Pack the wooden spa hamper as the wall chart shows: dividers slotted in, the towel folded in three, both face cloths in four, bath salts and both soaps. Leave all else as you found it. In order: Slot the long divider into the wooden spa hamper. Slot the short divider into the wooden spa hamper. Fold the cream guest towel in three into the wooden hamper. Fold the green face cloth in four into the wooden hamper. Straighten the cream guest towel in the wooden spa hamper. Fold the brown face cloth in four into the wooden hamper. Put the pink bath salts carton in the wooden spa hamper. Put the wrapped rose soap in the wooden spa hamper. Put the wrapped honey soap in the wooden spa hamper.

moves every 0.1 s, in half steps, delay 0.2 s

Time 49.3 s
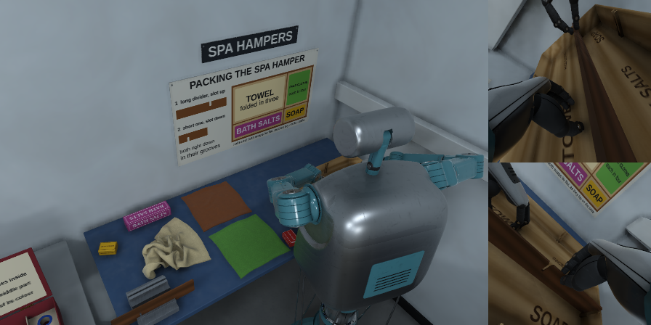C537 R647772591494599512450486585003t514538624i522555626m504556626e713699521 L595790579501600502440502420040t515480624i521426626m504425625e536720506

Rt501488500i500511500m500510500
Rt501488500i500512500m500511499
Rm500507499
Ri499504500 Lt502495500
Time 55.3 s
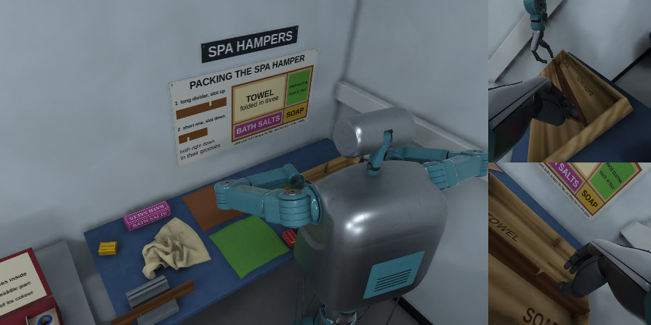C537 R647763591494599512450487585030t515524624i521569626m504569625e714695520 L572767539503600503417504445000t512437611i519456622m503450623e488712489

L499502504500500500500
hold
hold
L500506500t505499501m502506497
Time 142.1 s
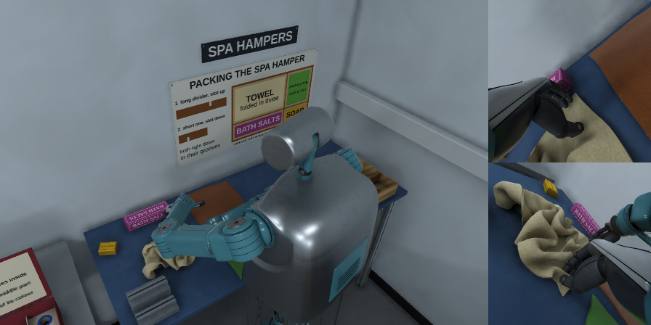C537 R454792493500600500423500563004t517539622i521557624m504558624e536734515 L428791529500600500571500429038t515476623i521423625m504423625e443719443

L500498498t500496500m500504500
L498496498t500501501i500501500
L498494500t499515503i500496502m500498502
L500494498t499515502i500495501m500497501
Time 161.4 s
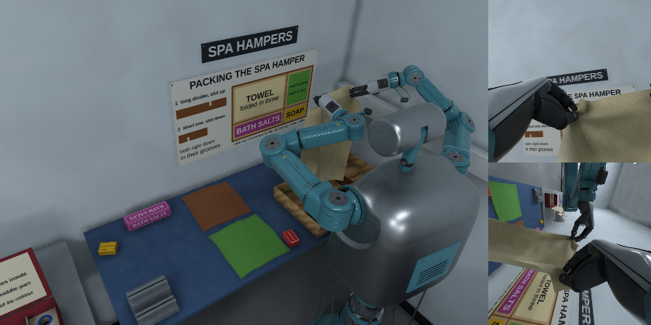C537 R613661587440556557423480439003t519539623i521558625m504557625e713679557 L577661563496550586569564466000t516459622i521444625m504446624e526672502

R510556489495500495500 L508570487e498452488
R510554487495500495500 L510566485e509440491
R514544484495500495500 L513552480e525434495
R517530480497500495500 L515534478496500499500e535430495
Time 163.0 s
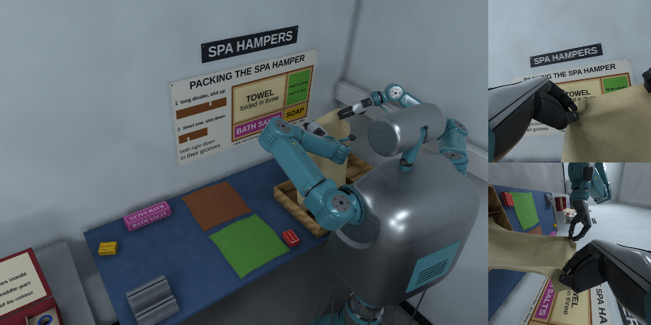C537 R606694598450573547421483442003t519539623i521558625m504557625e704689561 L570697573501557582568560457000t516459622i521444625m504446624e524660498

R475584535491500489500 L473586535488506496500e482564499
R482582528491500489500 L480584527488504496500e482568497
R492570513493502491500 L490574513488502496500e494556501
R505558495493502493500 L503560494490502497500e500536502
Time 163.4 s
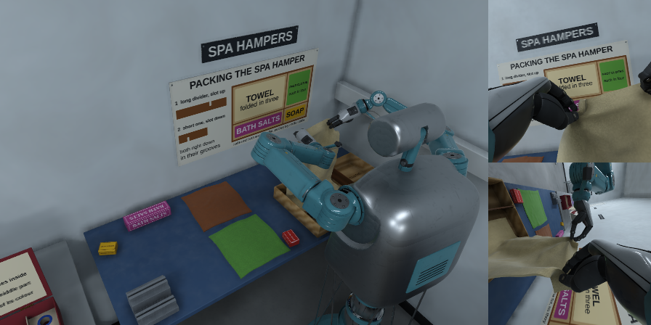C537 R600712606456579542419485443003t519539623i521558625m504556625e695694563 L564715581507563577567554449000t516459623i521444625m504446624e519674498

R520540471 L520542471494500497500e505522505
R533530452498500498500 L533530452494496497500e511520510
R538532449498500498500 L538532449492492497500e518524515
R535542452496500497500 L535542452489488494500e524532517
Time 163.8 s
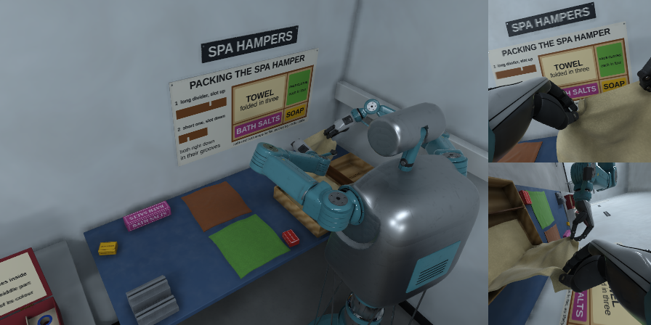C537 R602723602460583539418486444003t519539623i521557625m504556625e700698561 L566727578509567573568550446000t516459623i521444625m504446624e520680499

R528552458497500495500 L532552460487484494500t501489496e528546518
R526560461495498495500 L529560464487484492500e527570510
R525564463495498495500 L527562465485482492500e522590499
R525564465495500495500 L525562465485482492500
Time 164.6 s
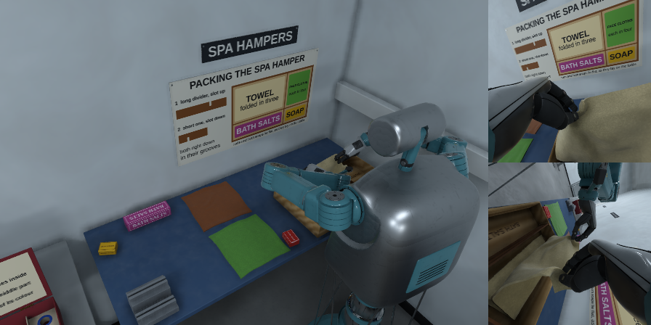C537 R615747584465587534418488445003t519539623i521557625m504556625e714704552 L579750560501580560583533455000t515459623i521444625m504446624e532706502

R508550489 L508550489489484494500e526530500
R492538511498500498500 L492538513491488495500e514512500
R475528537498500498500 L475528537495490495500e502502500
R462524553498500498500 L465522550496490497500
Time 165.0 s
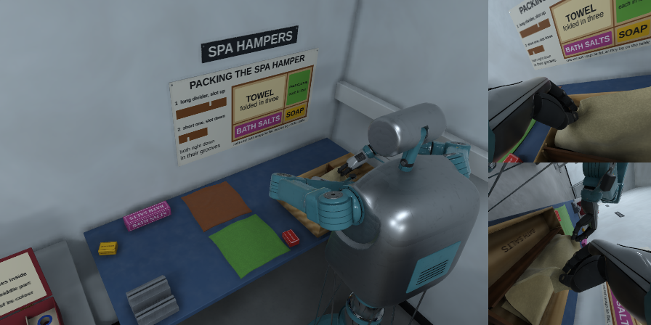C537 R618759580467589532417489445003t519539623i521557625m504556625e714707550 L582762556499585553590524463000t515459623i521444625m504446624e538713501

R459528559498500498500e434518525 L462526551499488496500
R462534555498500498500 L467532548499484494500
R464542552499500496500 L472538544499480494500
R467546550497500495500 L472540540497478493500
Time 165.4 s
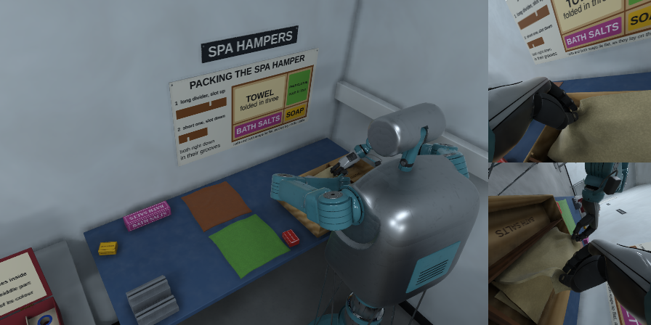C537 R610765591468590530417489445003t519539623i521557625m504556625e701712555 L575768566497586550593520470000t515459623i521444625m504446624e539714501

R470546544 L474542539497478493500
R475544537498502498500 L477542535499478494500e544528500
R482542526499502496500 L484540524499478494500e547534495
R488540516 L490536515499480496500e545532494
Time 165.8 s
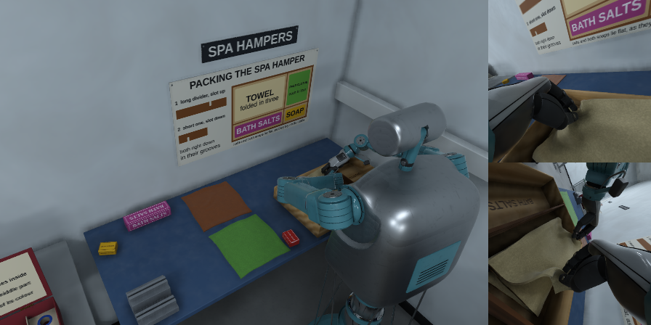C537 R603775601470591528417489445003t519539623i521557625m504556625e685716557 L569777575493588547598515486000t515459623i521444625m504446624e547719502

R495538509499500496500 L497530506499482496500e541522498
R499536504 L502524498499486496500e533512499
R500526500 L503516496500490498500
R500516498t498511496 L503512496500492498500i500509496
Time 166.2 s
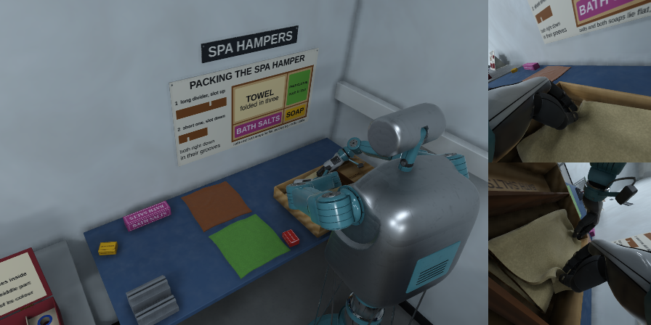C537 R601783604472592526417490445003t519539623i521557625m504556625e677719557 L567784577490589545599511500000t515459623i521444625m504446624e556723501

R502508500t498504498i500497498m500502499 L500506498t501497498i500503498m500497500
R502504502t497491501i500508501m500511501 Lt501511501i500490500m500487501
Rt497481502i500516501m500513501 Lt500520502i500483501m500483501
R500500500498500500500t497480502i500516501m500514501 Lt500521502i500482501m500484501
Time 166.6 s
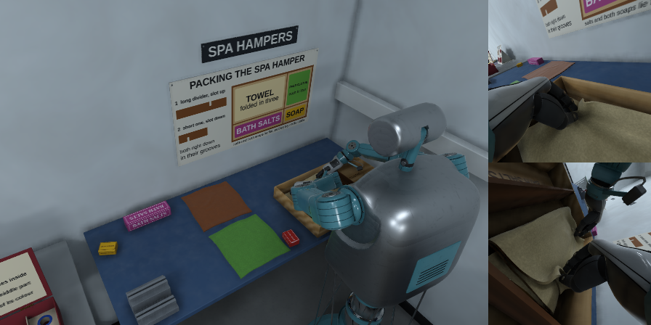C537 R602786604472592526417491445005t518539623i521558624m504558624e676720556 L568786577489589544599510504001t515460622i521444625m504444624e558724501

Rt499488500i500510500 Li500490500m500487501
Ri500503500 L500500500t500506500m500495500
Rt500499500 Lt500502500m500499500
hold
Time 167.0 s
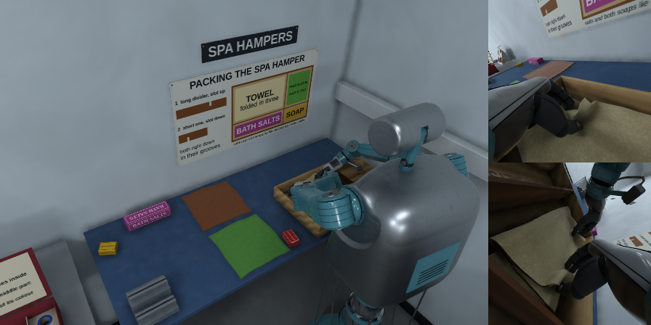C537 R602786604473593526417490445039t515520624i521574626m504574626e675720556 L567786577489589544599510504040t515480624i521426625m504425625e558724501

Lm500501500
hold
R502500502 L498500498
R504500503 L496500497
R504498503 L496500497
R506498503 L496498497
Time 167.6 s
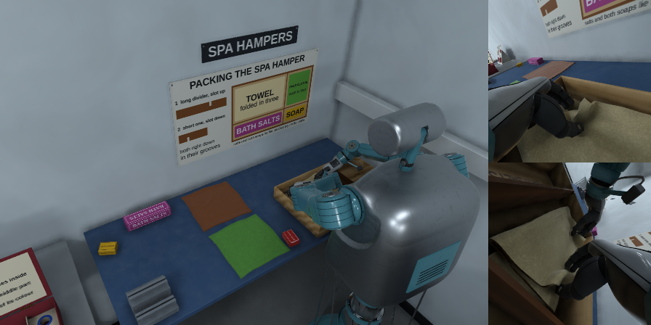C537 R602786604473593526417490445040t515519625i521574626m504574626e675720556 L567786576489589544599510504041t515481624i521426625m504425625e557724501

R505494505 L495494495
R503486505 L495486495
R502468502 L496470497
R502452500 L500452500
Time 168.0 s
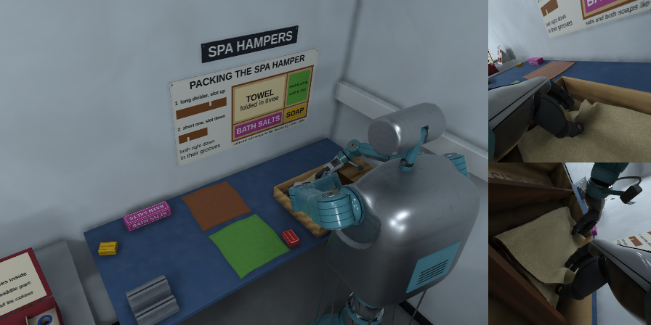C537 R603785605473593526417490445040t515519625i521574626m504574626e676719557 L566785575489589544599510504041t515481624i521426625m504425625e555724500

R502442500 L500440500
R500438500e528470514 L500438500e476474511
R500436500 L500438502e478472513
R500440500 L500440502e482474510
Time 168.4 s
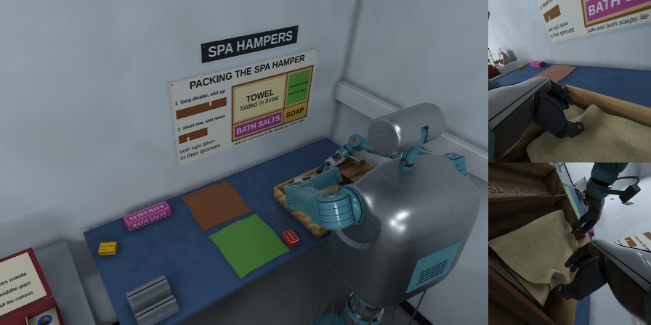C537 R603775605473593526417491445040t515519625i521574626m504574626e682714559 L566775575489589544599510504041t515481624i521426625m504425625e550720502

R500454500500500500500 L500454500
R500470500 L500470500
R500488500 L500488500
R500496500
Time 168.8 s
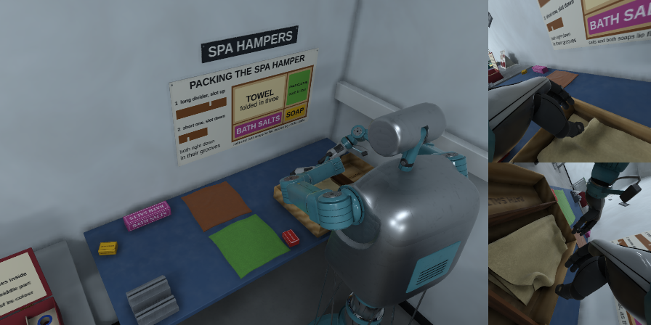C537 R603764605473593526417491446040t515519625i521574626m504574626e686710561 L566764575489589544599510504041t515481624i521426625m504425625e547716503

L500500500
hold
L498500500t500498500i500501500m500501500
L491498495498506502500t500496500i500502500
L478496487495516503500t500499500i500501500
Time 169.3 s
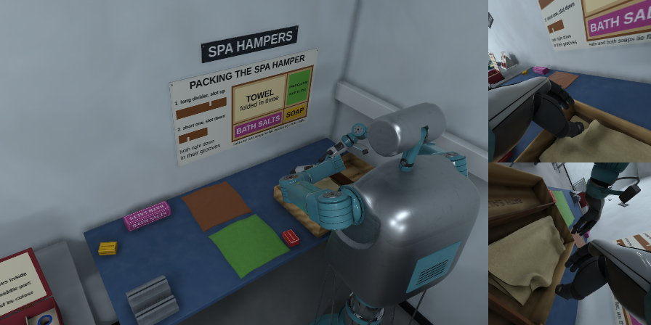C537 R603762605473593526417491446040t515519625i521574626m504574626e686709561 L566763575489589544599510504041t515481624i521426625m504425625e547716503

L456496472491528505500t500495500i500503500m500501500
L435494459487542506500t500501500i500499500e393482455
L416492448481554507500e370466433
L406488438479562509500e363452412
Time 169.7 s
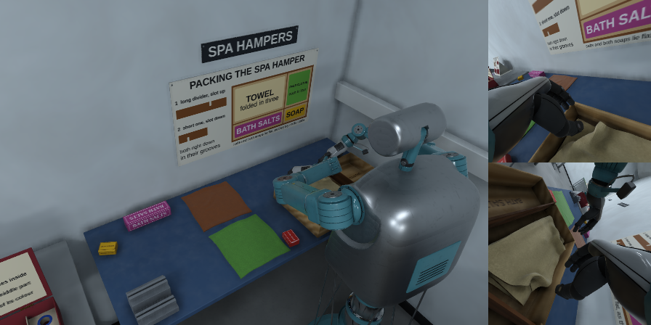C537 R603763605473593526417491446040t515519625i521574626m504574626e686709561 L561762572492590542599513493036t515478624i521428625m504426625e538715500

L403490432478566511500e371444395
L403492430479564509500e389442383
L405496426479560509500e410444376
L408500422481554507500e431448373
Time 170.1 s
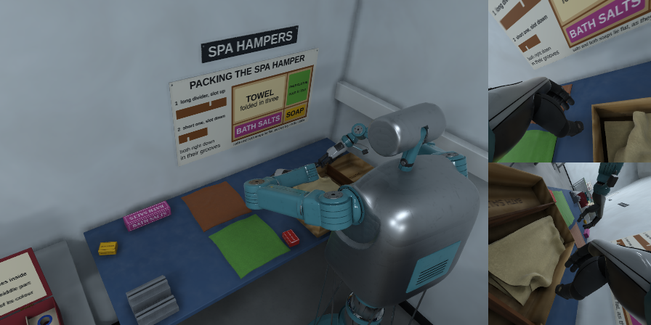C537 R603763605473593526417491446040t515519625i521574626m504574626e686709561 L540760558501596528582515444038t515480624i521426625m504427625e505703477

L412504419483550508500e449452376
L415508417485548506500e466458380
L417508418485546506500e480462386
L419508418485544506500e490462398
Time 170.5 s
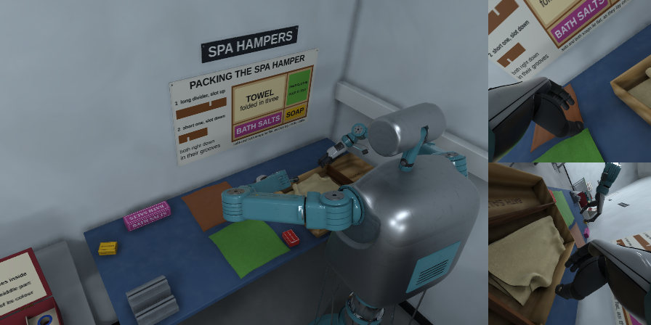C537 R603763605473593526417491446040t515519625i521574626m504574626e686710561 L521761540504599514552510415038t515480624i521426625m504427625e493693450

L427508427487540506500
L440506439489534507500
L458506458491524505500
L473504474496514501500
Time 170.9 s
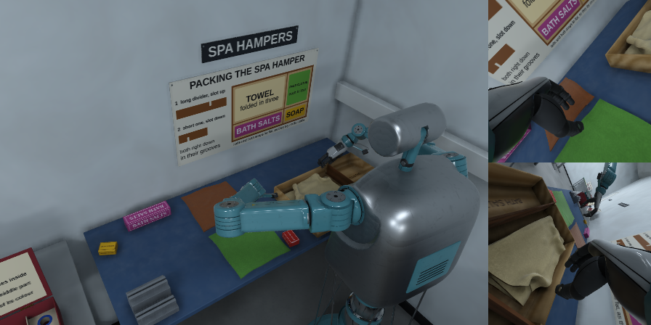C537 R603763605473593526417491446040t515519625i521574626m504574626e686709561 L504762524502600503524503403038t515480624i521426625m504427625e492687432

L488502488498506502500
hold
L500500500
hold
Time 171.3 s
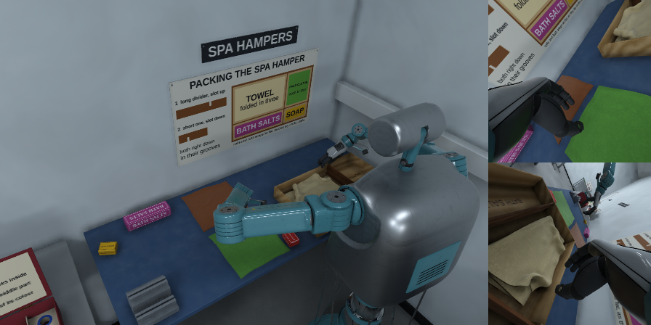C537 R603763605473593526417491446040t515519625i521574626m504574626e686709561 L499763519500600501515501401038t515480624i521426625m504427625e492686429

B500501500
B502507501
B506519502
B510533502
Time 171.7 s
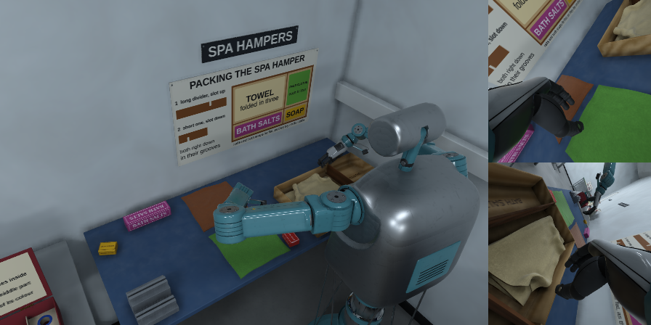C537 R602763605472593526417490445040t515519625i521574626m504574626e684709560 L498763519499600500515500401038t515480624i521426625m504427625e491686428

B512544503
B514552504
B516556505
B517557505
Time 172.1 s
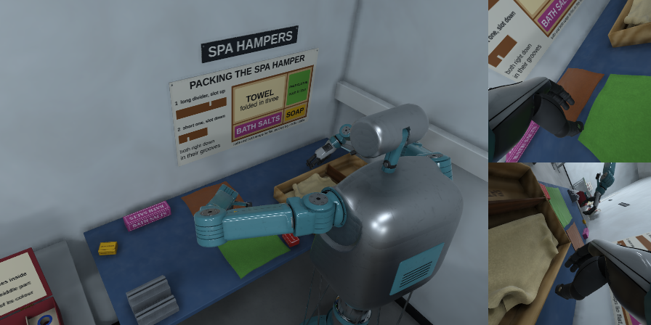C537 R582763601472593526417491445040t515519625i521574626m504574626e665709558 L479763514500600500516500401038t515480624i521426625m504427625e472686424

B516555504
B514549504
B511540503
B508529502
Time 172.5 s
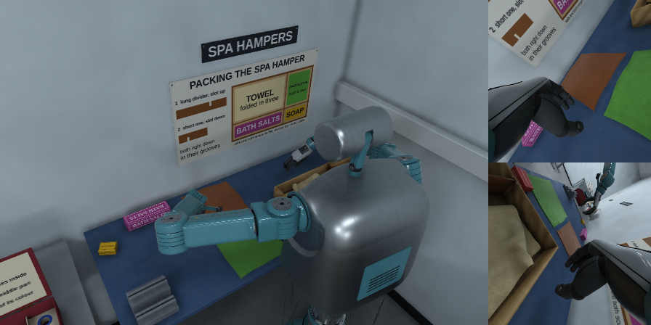C537 R554763596472593525418491443040t515519625i521574626m504574626e638709554 L452763508500600500517500402038t515480624i521426625m504427625e448686418

B504516501
hold
hold
hold
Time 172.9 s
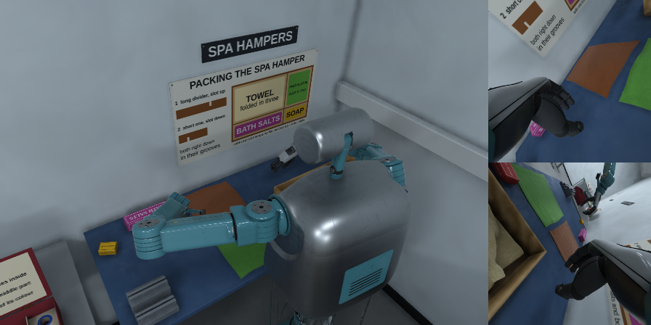C537 R545763594472593525418491443040t515519625i521574626m504574626e629709552 L444763505500600500518500402038t515480624i521426625m504427625e439686415

hold
hold
hold
hold
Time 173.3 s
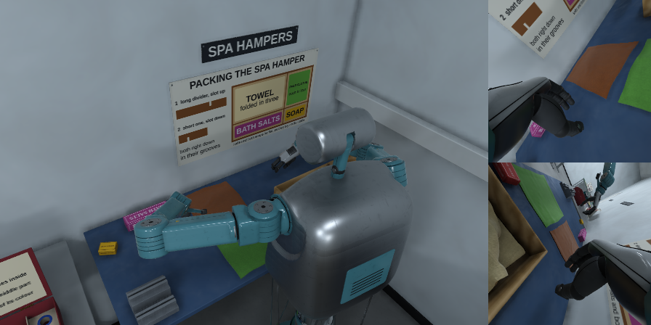C537 R546763594472593525418491443040t515519625i521574626m504574626e630709552 L444763505500600500518500402038t515480624i521426625m504427625e440686415

hold
hold
R504502499496504499500t500504500i500498500m500499500
R513504496492508499500t500508499i500495499m500497499
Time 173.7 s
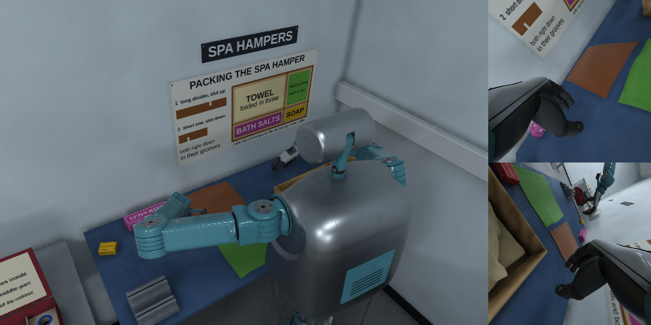C537 R546763594472593525418491443040t515519625i521574626m504574626e630709552 L444763505500600500518500402038t515480624i521426625m504427625e440686415

R525508491486516498500t500501500i500498500m500498500
R534512487480524497500
R545516484474530496500
R551518481468534496500
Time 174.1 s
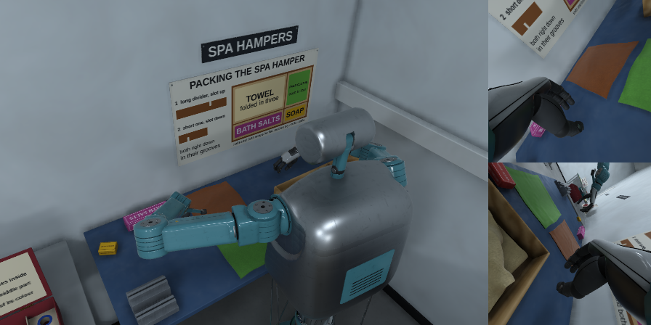C537 R551764592476595519412487454034t515523624i521572625m504572625e635710551 L444763505500600500518500402038t515480624i521426625m504427625e440686415

R551520481469534494500
R547524482473532494500
R536528485480524497500
R528532486486516498500
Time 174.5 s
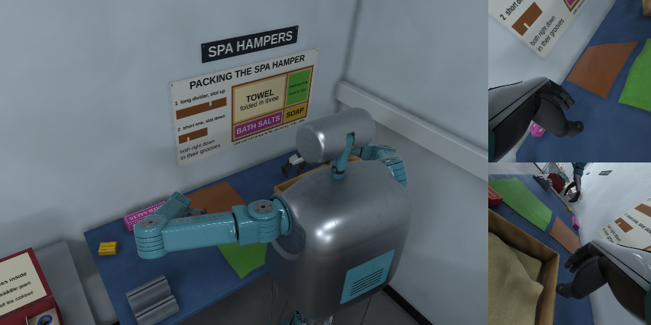C537 R561769588482598503403483480036t515521625i521572626m504572626e645711548 L444763505500600500518500402038t515480624i521426625m504427625e440686415

R518530488492508499500
R509528491
R505522495
R501512496
